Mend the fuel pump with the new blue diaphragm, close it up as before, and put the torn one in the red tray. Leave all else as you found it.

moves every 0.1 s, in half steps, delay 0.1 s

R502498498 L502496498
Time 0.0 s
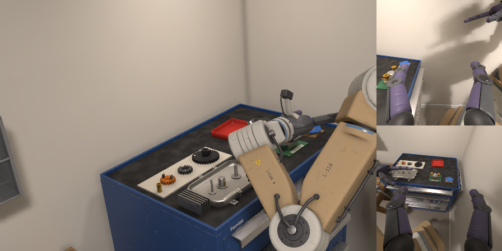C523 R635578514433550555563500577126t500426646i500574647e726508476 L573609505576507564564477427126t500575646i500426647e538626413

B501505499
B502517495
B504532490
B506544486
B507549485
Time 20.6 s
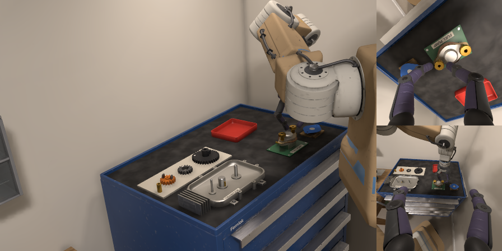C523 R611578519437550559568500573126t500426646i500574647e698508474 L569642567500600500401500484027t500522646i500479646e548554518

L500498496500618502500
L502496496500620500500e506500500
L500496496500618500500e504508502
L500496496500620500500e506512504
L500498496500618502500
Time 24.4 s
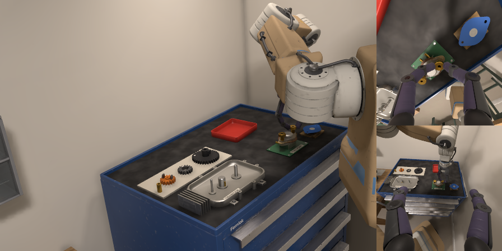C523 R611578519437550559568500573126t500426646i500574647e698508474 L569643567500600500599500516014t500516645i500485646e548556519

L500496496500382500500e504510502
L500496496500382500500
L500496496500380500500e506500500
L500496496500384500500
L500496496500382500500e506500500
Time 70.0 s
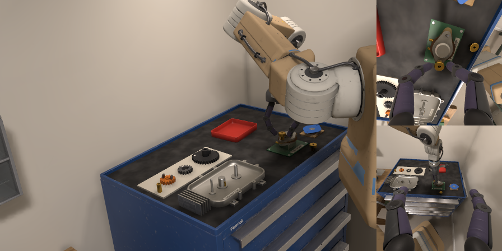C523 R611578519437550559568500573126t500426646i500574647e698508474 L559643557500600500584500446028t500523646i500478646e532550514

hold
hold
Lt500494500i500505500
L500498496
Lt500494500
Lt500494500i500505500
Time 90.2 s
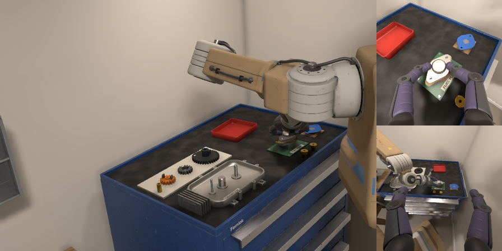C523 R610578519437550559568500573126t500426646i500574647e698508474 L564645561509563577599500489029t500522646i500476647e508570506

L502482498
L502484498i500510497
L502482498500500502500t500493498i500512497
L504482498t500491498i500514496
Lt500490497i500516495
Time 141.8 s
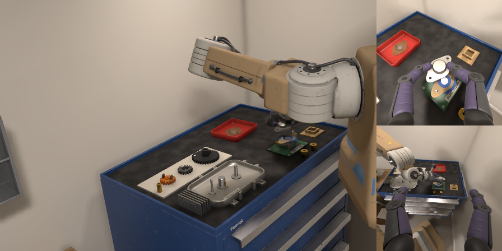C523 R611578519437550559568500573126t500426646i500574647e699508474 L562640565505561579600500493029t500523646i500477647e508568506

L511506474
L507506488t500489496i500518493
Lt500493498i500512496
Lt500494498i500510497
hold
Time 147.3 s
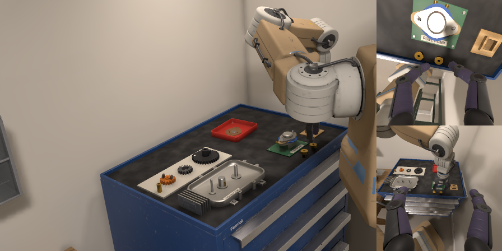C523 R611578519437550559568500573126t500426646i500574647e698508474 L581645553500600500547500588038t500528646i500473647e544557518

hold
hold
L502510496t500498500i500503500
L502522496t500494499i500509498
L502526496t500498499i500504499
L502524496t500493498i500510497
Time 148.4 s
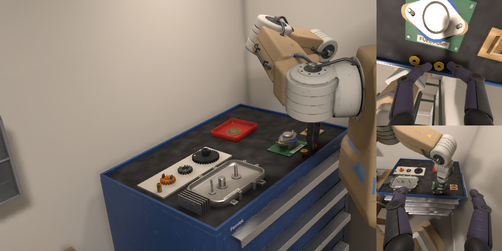C523 R611578519437550559568500573126t500426646i500574647e698508474 L582653553500600500547500588032t500524646i500476646e545562519

hold
Lt500495500i500505500
hold
Lt500495500
Lt500495500i500505500
Lt500495500i500505500
Lt500495500
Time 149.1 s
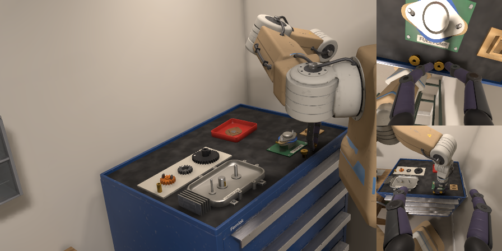C523 R611578519437550559568500573126t500426646i500574647e698508474 L582653553500600500547500588021t500519646i500481646e545562519

Lt500498499i500502499
Lt500496498i500507497
Lt500493496i500512495
hold
L500496496t500493497
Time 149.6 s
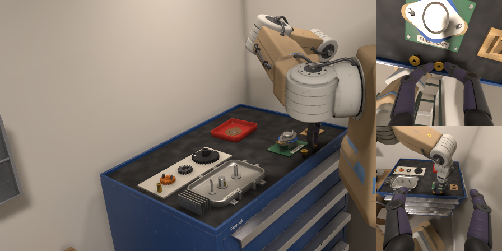C523 R611578519437550559568500573126t500426646i500574647e698508474 L582653553500600500547500588016t500516646i500483646e545562519

L500484498t500493498
L500472500500492500500
L498470500500460500500
L496474502500424500500e504488498
L494476504500404500500e506480496
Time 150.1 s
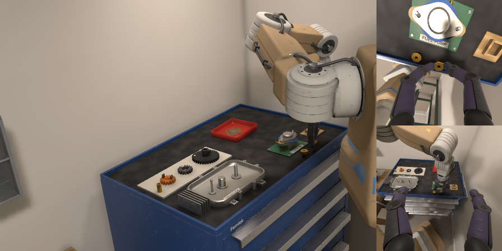C523 R611578519437550559568500573126t500426646i500574647e698508474 L581649553500600500537500593016t500516646i500483646e544560519

L494474506500398500500e506482496
L494476506500398500500e506490498
L494476506500398500500e506490498
L494476506500396500500e506484496
L492478508500398500500e506486496
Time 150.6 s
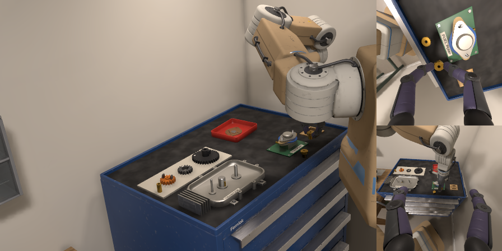C523 R611578519437550559568500573126t500426646i500574647e698508474 L580643555500600500448500586016t500516646i500483646e544555518

L492480508500396500500e506492498
L490484510500394500500e506498500
L490486510500396500500e508498500
L487488511500396500500e508500500
L487490513500396500500e508500500
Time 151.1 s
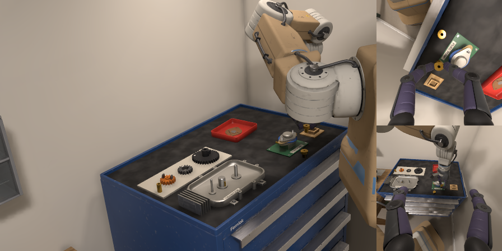C523 R611578519437550559568500573126t500426646i500574647e698508474 L577639558500600500400500508016t500516646i500483646e545553517

L487492513500398500500e510502502
L485494513500398500500e510504502
L485496513500398500500e510512504
L485498515502394502500e512508503
L485498515502394502500e514506503
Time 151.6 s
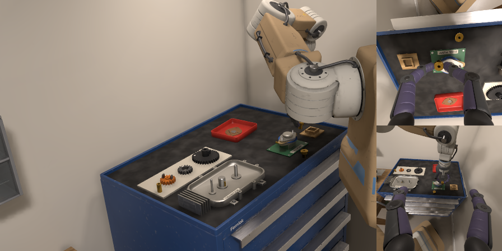C523 R611578519437550559568500573126t500426646i500574647e698508474 L573638563500600499434500425016t500516646i500483646e546553518

L485498515502398500500e514512505
L487502511500402500500e512524507
L490506508500414500500e512524507
L494506504502432500500
L498504500502462500500
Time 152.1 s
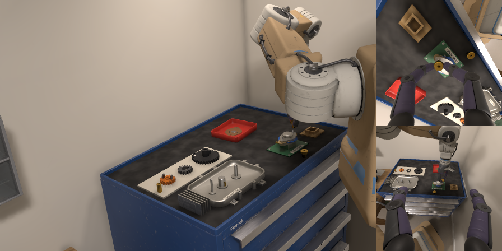C523 R611578519437550559568500573126t500426646i500574647e698508474 L570639567500600500518500402016t500516646i500483646e548557519

hold
hold
hold
L500496496500500500500
L500496496500502500500
L500498494500512500500
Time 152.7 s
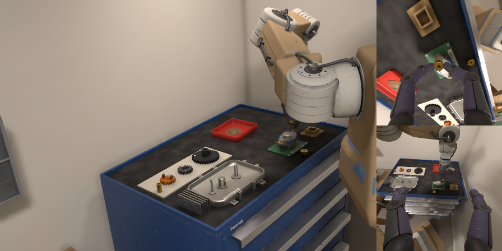C523 R611578519437550559568500573126t500426646i500574647e698508474 L569640568500600500534500406016t500516646i500483646e548558519

L500502494500522500500
L500504496500516500500
L502508496
L500510494
L500510494
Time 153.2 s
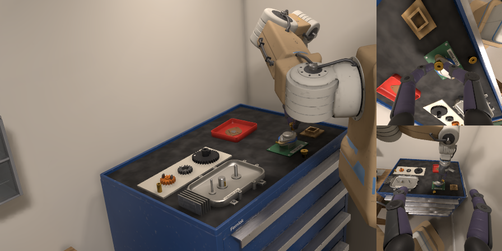C523 R611578519437550559568500573126t500426646i500574647e698508474 L569641567500600500524500403016t500516646i500483646e548558519

L500504496
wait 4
L502496496
hold
hold
Lt500489495i500516494
L502496496500504500500t500487495i500518493
L502496496500520500500
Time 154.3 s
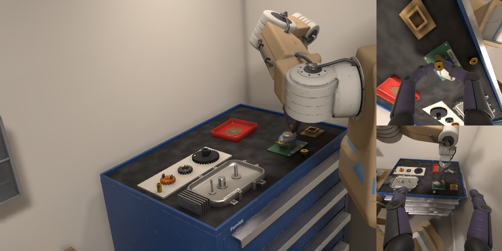C523 R611578519437550559568500573126t500426646i500574647e698508474 L569643567500600500524500403015t500516646i500484646e548559519

L502496496500542500500
L502496496500574500500
L502496496500604500500
L502496496500614500500
L502496496500618500500
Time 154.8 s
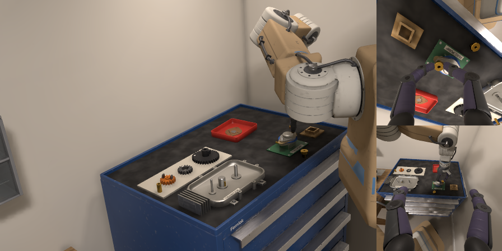C523 R611578519437550559568500573126t500426646i500574647e698508474 L569643567500600500474500404015t500516646i500484646e548557519

L502496494500618500500e506492498
L502496494500618500500e504500500
L502496496500622500500e504502500
L502496494500620500500e506506502
L502496494500620500500
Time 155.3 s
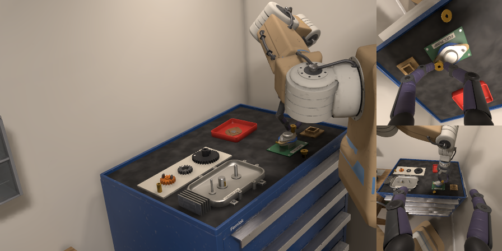C523 R611578519437550559568500573126t500426646i500574647e698508474 L569643567500600500403500478015t500516646i500484646e548555518

L502496494500616500500e508504502
L502496494500620500500
L502496494500620500500e508506502
L502496494500620500500
L502496494500620500500e508506502
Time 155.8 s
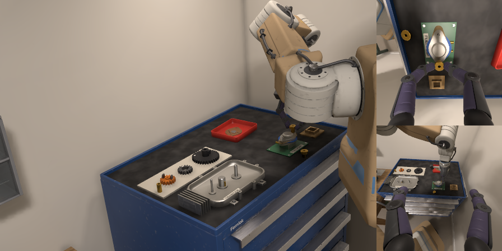C523 R611578519437550559568500573126t500426646i500574647e698507474 L569643567500600500435500576015t500516646i500485646e548555518

L502496494500620500500e508508502
L500496494500620500500e506508502
L500496494500620500500e506506502
L500496496500620500500e506506502
L500496496500620500500e508506502
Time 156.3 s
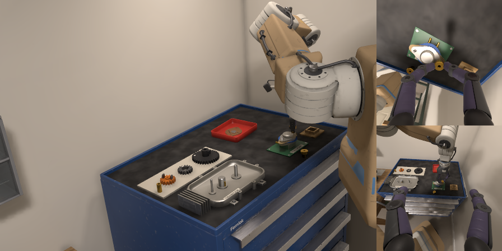C523 R611578519437550559568500573126t500426646i500574647e698508474 L569643567500600500536500593015t500516646i500485646e548555518

L500496496500620500500e506504500
L500496496502620500500e506506502
L502496496502618500500
L502496496500616500500e508500500
L500496496500608500500
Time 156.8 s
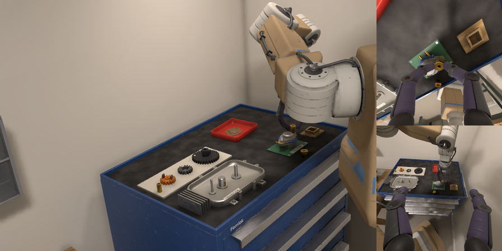C523 R611578519437550559568500573126t500426646i500574647e698508474 L569643567500600500599500510015t500516646i500484646e548555518

L500496496500570500500
hold
L502496496500504500500
hold
Lt500490496i500514495
Lt500497499i500505499
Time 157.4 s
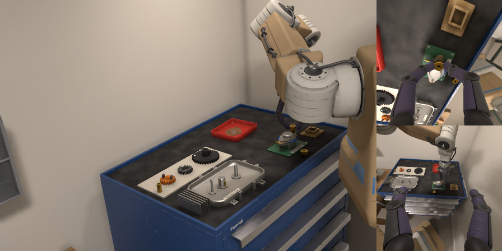C523 R611578519437550559568500573126t500426646i500574647e698508474 L569643567500600500591500459015t500515646i500484646e549554518

L500496496500496500500t500501500i500499500
L500496496500480500500t500503500i500497500
L500496496500458500500t500505500i500496500
L502496496500426500500t500506500i500495500
L500496496500400500500t500504500i500497500
L500496496500386502500
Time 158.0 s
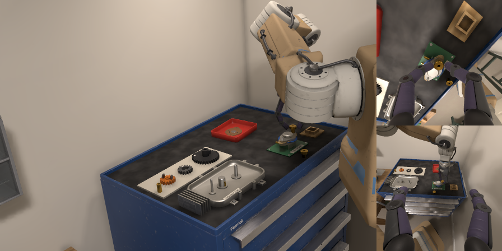C523 R611578519437550559568500573126t500426646i500574647e698508474 L570642567500600500599500489025t500521646i500479647e548555518

L500496496500382502500
L500498496500380500500e504510502
L500498496500382500500
L500496496500380500500e506500500
L500496496500380500500
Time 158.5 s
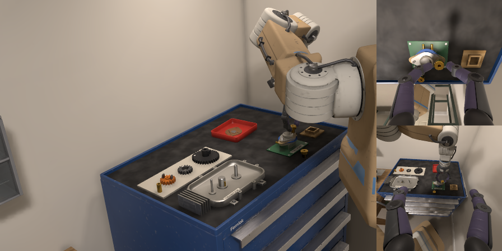C523 R611578519437550559568500573126t500426646i500574647e698508474 L570642567500600500558500582028t500523646i500478647e548559519

L500496496500382502500e508500500
L500498494500382502500e508500500
L502496496500382500500e508500500
L500498496500382500500e504502500
L500498496500380500500
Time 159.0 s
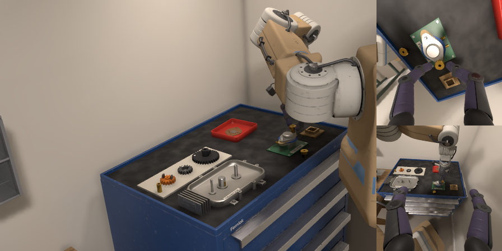C523 R611578519437550559568500573126t500426646i500574647e698508474 L570642567500600500455500590028t500523646i500478647e548558519

L500498496500380500500e504502500
L500498496500382500500
L500496496500380500500e506500500
L500496494500380500500e506498500
L500496494500378500500e506498500
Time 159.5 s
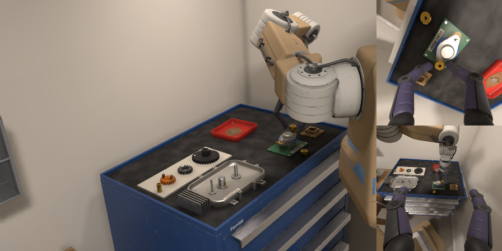C523 R611578519437550559568500573126t500426646i500574647e698508474 L570642567500600500400500503028t500523646i500478647e548559519

L500498496500382500500
L500498498500382500500e508508502
L500500496500382500500e506500500
L500498496500382500500e506500500
L500498494500382500500e502502500
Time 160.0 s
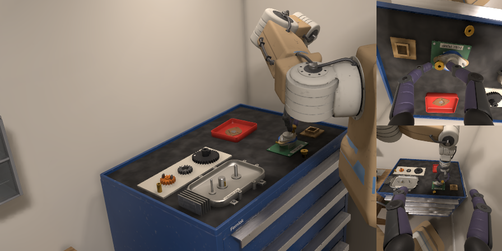C523 R611578519437550559568500573126t500426646i500574647e698507474 L570642567500600500452500412028t500523646i500478647e548558519

L500498496500388500500
L500498496502428500500
L500498496500474500500
L500496496
hold
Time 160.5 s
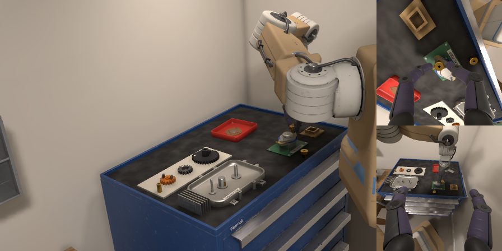C523 R611578519437550559568500573126t500426646i500574647e698508474 L569642567500600500524500403028t500523646i500478647e547560519

Lt500495500i500506500
hold
L500498496t500495500i500506500
Lt500495500i500506500
Lt500499500i500502500
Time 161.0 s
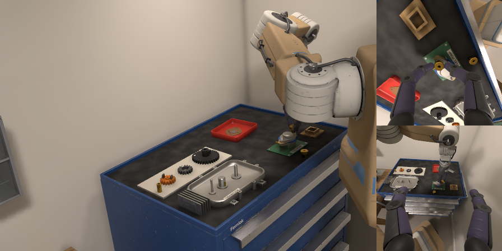C523 R611578519437550559568500573126t500426646i500574647e698508474 L569642567500600500524500403018t500518646i500483647e548560519

Lt500493497i500511495
Lt500486494i500521490
Lt500481491i500528486
L500498494500502500500t500482492i500526487
L500496494500518500500t500482492i500526487
L500496494500542500500
L502496496502576500500i500527487e506482496
L500496496502602500500
